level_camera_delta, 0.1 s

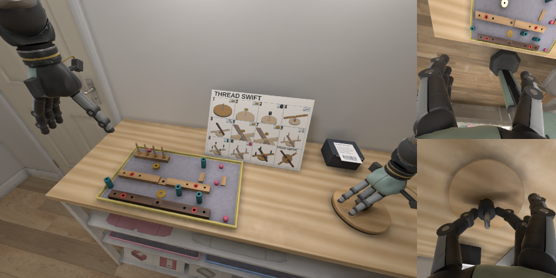R 532 557 347, -2 100 1, -97 -2 -22, 27, tips 0 -23 144, 23 80 144, 0 22 146, -23 81 144. L -316 261 370, 0 100 0, 99 0 -11, 126, tips 0 76 145, 23 -74 147, 0 -74 147, -23 -74 147. Base. Camera 616, 0 64 77, 100 0 0

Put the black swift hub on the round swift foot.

R500501500500500500485t500508498i500500500m500487496r500500500 L500500500 B500500500
